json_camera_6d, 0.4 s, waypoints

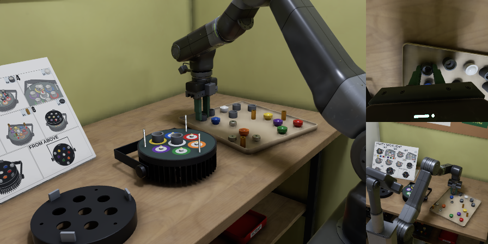R 65 -23 1189, 4 94 34, 67 -28 69, 28. Base. Camera 414, -4 -94 -34
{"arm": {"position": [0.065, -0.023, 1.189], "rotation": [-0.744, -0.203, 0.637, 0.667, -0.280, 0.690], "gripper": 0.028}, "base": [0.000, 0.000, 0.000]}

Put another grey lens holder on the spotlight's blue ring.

{"arm": {"position": [0.056, -0.074, 1.149], "rotation": [-0.738, -0.206, 0.643, 0.674, -0.278, 0.685], "gripper": 0.000}, "base": [0.000, 0.000, 0.000]}
